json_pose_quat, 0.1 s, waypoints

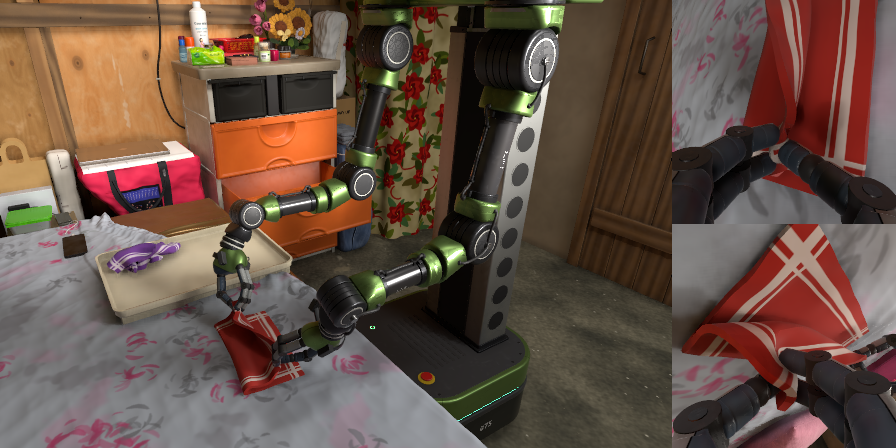R 606 -76 537, 14 70 -70, -76 53 37, 0, tips 0 -5 145, 12 5 146, -12 6 146. L 578 132 513, 59 -51 -63, -74 -3 -67, 0, tips 0 5 144, 12 -11 146, -12 -12 147. Base. Camera 877 875 1192, -46 -79 -41, -86 51 0
{"right": {"position": [0.606, -0.076, 0.537], "rotation": [0.220, -0.367, 0.846, 0.317], "gripper": 0.000, "thumb": [0.000, -0.005, 0.145], "index": [0.012, 0.005, 0.146], "middle": [-0.012, 0.006, 0.146]}, "left": {"position": [0.578, 0.132, 0.513], "rotation": [0.069, -0.577, 0.694, -0.426], "gripper": 0.000, "thumb": [0.000, 0.005, 0.144], "index": [0.012, -0.011, 0.146], "middle": [-0.012, -0.012, 0.147]}, "base": [0.000, 0.000, 0.000]}

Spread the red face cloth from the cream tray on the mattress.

{"right": {"position": [0.588, -0.079, 0.524], "rotation": [0.249, -0.484, 0.789, 0.284], "thumb": [0.000, 0.023, 0.128], "index": [0.012, -0.017, 0.134], "middle": [-0.012, -0.017, 0.134]}, "left": {"position": [0.575, 0.132, 0.510], "rotation": [0.071, -0.576, 0.694, -0.427], "thumb": [0.000, -0.022, 0.128], "index": [0.012, 0.011, 0.136], "middle": [-0.012, 0.011, 0.135]}}
